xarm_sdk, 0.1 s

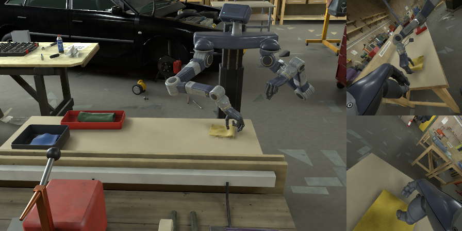R 474 -44 848, -1 -6 -100, 13 99 -6, 42, tips 15 18 124, 23 75 125, 6 76 126, -10 40 66, -21 39 60. L 388 161 1006, 9 -19 -98, -40 89 -21, 0, tips 16 -44 124, 24 -53 125, 6 -51 125, -10 -41 60, -22 -40 55. Base. Camera 2216 -307 1744, -90 -4 -43, -4 100 -1
right.set_servo_cartesian([474.3, -43.7, 847.9, -176.3, 0.0, 172.3])
right.set_gripper_position(372)
right.move_thumb(14.6, 18.3, 124.0)
right.move_index(23.4, 74.9, 125.2)
right.move_middle(6.3, 75.7, 125.6)
right.move_ring(-9.6, 40.4, 66.1)
right.move_little(-21.0, 39.2, 59.5)
left.set_servo_cartesian([387.8, 160.5, 1005.9, -168.0, 0.0, -155.6])
left.set_gripper_position(0)
left.move_thumb(15.6, -43.6, 124.1)
left.move_index(23.8, -52.8, 125.1)
left.move_middle(6.4, -51.1, 125.1)
left.move_ring(-9.8, -41.2, 60.2)
left.move_little(-21.5, -40.5, 54.8)
base.move(0.0, 0.0, 0.0)

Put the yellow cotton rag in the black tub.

right.set_servo_cartesian([473.9, -44.9, 842.3, -176.3, 0.1, 172.3])
right.move_thumb(14.7, 18.3, 124.0)
right.move_index(23.3, 75.0, 125.2)
right.move_middle(6.3, 75.8, 125.5)
right.move_ring(-9.6, 40.5, 65.7)
right.move_little(-21.6, 39.1, 59.5)
left.set_servo_cartesian([387.9, 160.7, 1005.8, -168.0, 0.0, -155.6])
left.move_thumb(15.6, -47.0, 123.4)
left.move_index(22.8, -51.2, 124.8)
left.move_middle(5.9, -49.2, 124.7)
left.move_ring(-10.0, -40.8, 60.0)
left.move_little(-20.4, -39.9, 54.2)
base.move(0.0, -0.1, 0.0)
